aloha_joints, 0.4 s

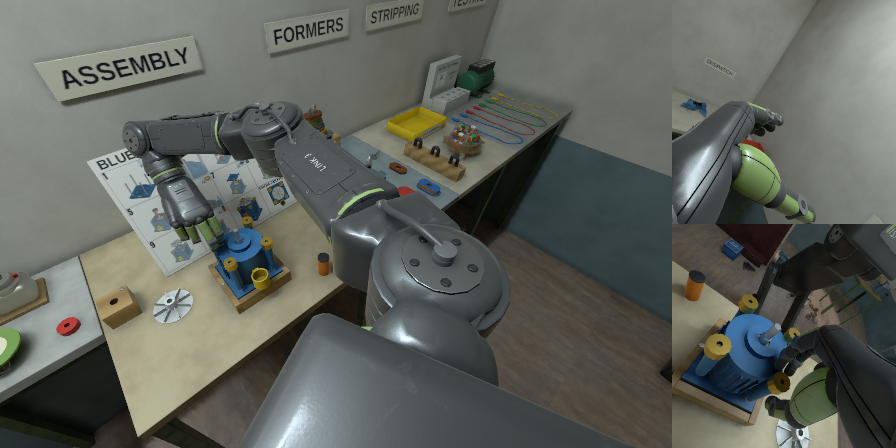R joints 89 38 -104 47 123 -113 -144, 477 -340 960, -7 4 -100, -90 42 8, 32, tips 15 23 125, 23 70 125, 7 70 125, -10 40 66, -21 39 59. L joints 13 109 26 137 43 -73 150, 434 336 1411, 95 -26 -16, -30 -91 -29, 96, tips 15 12 123, 21 -106 124, 4 -106 125, -13 -107 122, -28 -104 102. Torso joints 457. Base. Head -65 45. Camera 57 -73 1428, 30 -64 -71, -91 -43 0
[0.235, 1.905, 0.460, 2.384, 0.754, -1.268, 2.621, 1.00, 0.015, 0.012, 0.123, 0.021, -0.106, 0.124, 0.004, -0.106, 0.125, -0.013, -0.107, 0.122, -0.028, -0.104, 0.102, 1.547, 0.665, -1.821, 0.824, 2.147, -1.966, -2.522, 0.33, 0.015, 0.023, 0.125, 0.023, 0.070, 0.125, 0.007, 0.070, 0.125, -0.010, 0.040, 0.066, -0.021, 0.039, 0.059, 0.457, 0.000, 0.000, 0.000, -1.131, 0.792]

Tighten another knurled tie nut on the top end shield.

[0.233, 1.906, 0.460, 2.383, 0.754, -1.268, 2.623, 1.00, 0.015, 0.012, 0.123, 0.021, -0.106, 0.124, 0.004, -0.106, 0.125, -0.013, -0.107, 0.122, -0.028, -0.104, 0.102, 1.547, 0.664, -1.821, 0.821, 2.147, -1.967, -2.523, 0.10, 0.016, 0.042, 0.120, 0.023, 0.060, 0.123, 0.006, 0.059, 0.123, -0.010, 0.040, 0.065, -0.021, 0.039, 0.058, 0.457, 0.000, 0.000, 0.000, -1.131, 0.792]
